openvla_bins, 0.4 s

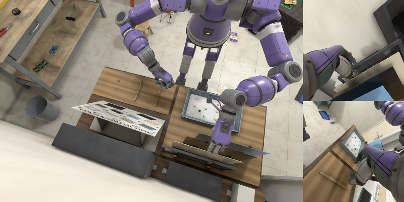R 71 -82 989, -3 64 77, 94 28 -20, 17, tips 17 25 107, 17 69 108, 6 43 74, -10 40 66. L 254 192 729, -7 71 71, 31 -66 69, 15, tips 15 -32 125, 23 -62 125, 6 -61 125, -10 -40 66. Camera 1853, -7 -38 -92

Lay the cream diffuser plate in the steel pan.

128 128 128 128 128 128 44 128 128 128 128 128 128 128 128 128 128 128 128 123 144 147 143 131 123 37 128 128 128 128 128 128 128 128 128 128 128 128
